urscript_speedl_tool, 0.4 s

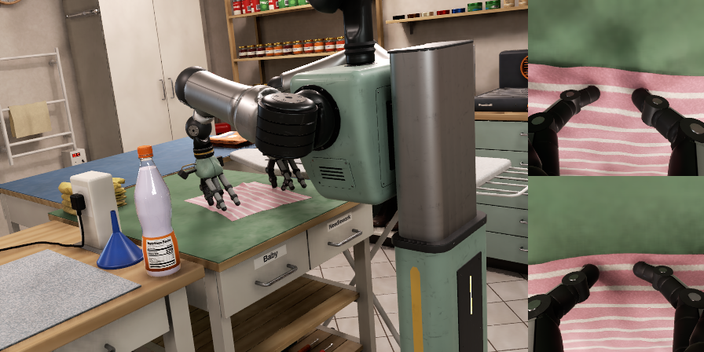R 0 469 1781, -8 100 -5, 56 1 -83, 31, tips 0 -25 145, 23 103 129, 0 24 146, -23 102 129. L -200 469 1648, 7 100 5, -55 -1 83, 30, tips 0 24 145, 23 -103 129, 0 -23 146, -23 -103 129. Base. Camera 1347, -2 24 97, 99 10 0

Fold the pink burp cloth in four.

speedl(in_tool([0.000, 0.001, 0.010, 0.00, 0.00, 0.00]), a=5) # right
rq_move(195) # right
set_thumb([0.000, 0.004, -0.001]) # right
set_index([0.000, 0.000, 0.000]) # right
set_middle([0.000, -0.006, -0.002]) # right
set_ring([0.000, 0.000, 0.000]) # right
speedl(in_tool([0.001, -0.001, 0.008, 0.00, 0.00, 0.00]), a=5) # left
rq_move(195) # left
set_thumb([0.000, 0.000, 0.000]) # left
set_index([0.000, 0.000, 0.000]) # left
set_middle([0.000, 0.000, 0.000]) # left
set_ring([0.000, 0.000, 0.000]) # left
set_base([0.000, 0.000, 0.000])
